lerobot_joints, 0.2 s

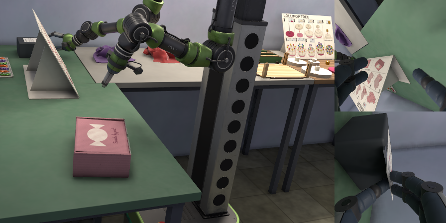R joints 52 15 57 36 -34 -50, 557 -668 76, 90 -43 -5, 5 -2 100, 0, tips 0 -8 145, 12 7 146, -12 7 147. L joints 10 -6 119 16 -94 -123, 441 151 179, -3 -74 -67, 58 54 -61, 66, tips 0 42 146, 12 -41 146, -12 -41 147. Torso joints 688. Base. Camera 822 1505 650, -38 -84 -38, -92 36 13
{"right_j1.pos": 51.8, "right_j2.pos": 15.0, "right_j3.pos": 57.4, "right_j4.pos": 35.9, "right_j5.pos": -33.7, "right_j6.pos": -49.7, "right_grip.pos": 0, "right_thumb_x.pos": 0.0, "right_thumb_y.pos": -8.2, "right_thumb_z.pos": 145.3, "right_index_x.pos": 11.5, "right_index_y.pos": 6.9, "right_index_z.pos": 146.3, "right_middle_x.pos": -11.5, "right_middle_y.pos": 6.7, "right_middle_z.pos": 147.0, "left_j1.pos": 10.2, "left_j2.pos": -5.9, "left_j3.pos": 119.1, "left_j4.pos": 16.3, "left_j5.pos": -94.0, "left_j6.pos": -123.4, "left_grip.pos": 53, "left_thumb_x.pos": 0.0, "left_thumb_y.pos": 42.5, "left_thumb_z.pos": 145.7, "left_index_x.pos": 11.5, "left_index_y.pos": -41.1, "left_index_z.pos": 146.5, "left_middle_x.pos": -11.5, "left_middle_y.pos": -40.8, "left_middle_z.pos": 146.7, "t1.pos": 688.2, "forward.pos": 0.0, "left.pos": 0.0, "turn_left.pos": 0.0}

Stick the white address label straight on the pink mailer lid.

{"right_j1.pos": 51.8, "right_j2.pos": 15.0, "right_j3.pos": 57.4, "right_j4.pos": 35.9, "right_j5.pos": -33.8, "right_j6.pos": -49.7, "right_grip.pos": 0, "right_thumb_x.pos": 0.0, "right_thumb_y.pos": 6.5, "right_thumb_z.pos": 137.6, "right_index_x.pos": 11.5, "right_index_y.pos": -4.5, "right_index_z.pos": 141.4, "right_middle_x.pos": -11.5, "right_middle_y.pos": -5.1, "right_middle_z.pos": 141.3, "left_j1.pos": 10.2, "left_j2.pos": -5.9, "left_j3.pos": 119.1, "left_j4.pos": 16.3, "left_j5.pos": -94.0, "left_j6.pos": -123.4, "left_grip.pos": 52, "left_thumb_x.pos": 0.0, "left_thumb_y.pos": 42.7, "left_thumb_z.pos": 145.7, "left_index_x.pos": 11.5, "left_index_y.pos": -40.6, "left_index_z.pos": 146.4, "left_middle_x.pos": -11.5, "left_middle_y.pos": -41.5, "left_middle_z.pos": 146.7, "t1.pos": 688.2, "forward.pos": 0.0, "left.pos": -0.1, "turn_left.pos": 0.0}
